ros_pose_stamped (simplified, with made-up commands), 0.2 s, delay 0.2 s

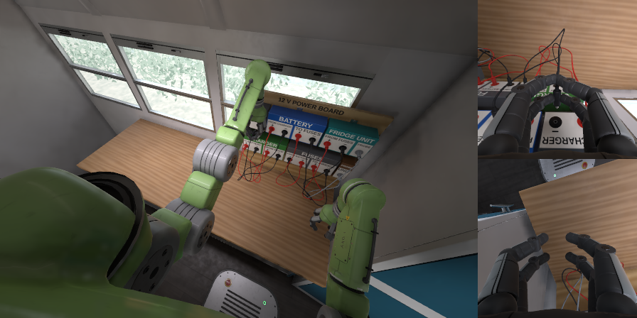R 416 -178 221, 1 0 -100, 24 97 0, 26, tips 19 -21 147, 18 21 147, -18 21 147, -18 -21 146. L 626 193 379, 0 0 -100, 0 100 0, 0, tips 18 2 144, 18 -6 146, -18 -11 145, -18 11 145. Base. Camera 107 31 858, 59 26 -76, 40 -92 0
right_pose: {position: {x: 0.4156, y: -0.1779, z: 0.2213}, orientation: {x: 0.121, y: 0.993, z: -0.001, w: 0.004}}
right_gripper: {position: 0.0260}
right_thumb: {thumb_x: 0.0186, thumb_y: -0.0210, thumb_z: 0.1467}
right_index: {index_x: 0.0184, index_y: 0.0211, index_z: 0.1465}
right_middle: {middle_x: -0.0184, middle_y: 0.0212, middle_z: 0.1466}
right_ring: {ring_x: -0.0184, ring_y: -0.0213, ring_z: 0.1464}
left_pose: {position: {x: 0.6264, y: 0.1933, z: 0.3791}, orientation: {x: 0.002, y: 1.000, z: -0.001, w: 0.002}}
left_gripper: {position: 0.0000}
left_thumb: {thumb_x: 0.0180, thumb_y: 0.0024, thumb_z: 0.1444}
left_index: {index_x: 0.0184, index_y: -0.0059, index_z: 0.1455}
left_middle: {middle_x: -0.0184, middle_y: -0.0110, middle_z: 0.1455}
left_ring: {ring_x: -0.0184, ring_y: 0.0108, ring_z: 0.1452}
base: {forward: 0.0000, left: 0.0000, turn_left: 0.000}

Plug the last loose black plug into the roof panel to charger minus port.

right_pose: {position: {x: 0.4139, y: -0.1778, z: 0.2221}, orientation: {x: 0.121, y: 0.993, z: -0.001, w: 0.004}}
right_gripper: {position: 0.0262}
right_index: {index_x: 0.0184, index_y: 0.0208, index_z: 0.1470}
right_middle: {middle_x: -0.0184, middle_y: 0.0209, middle_z: 0.1465}
right_ring: {ring_x: -0.0184, ring_y: -0.0212, ring_z: 0.1463}
left_pose: {position: {x: 0.6304, y: 0.1941, z: 0.3785}, orientation: {x: 0.002, y: 1.000, z: 0.001, w: 0.002}}
left_thumb: {thumb_x: 0.0182, thumb_y: -0.0325, thumb_z: 0.1154}
left_index: {index_x: 0.0184, index_y: 0.0432, index_z: 0.0970}
left_middle: {middle_x: -0.0184, middle_y: 0.0411, middle_z: 0.0980}
left_ring: {ring_x: -0.0184, ring_y: -0.0407, ring_z: 0.0986}
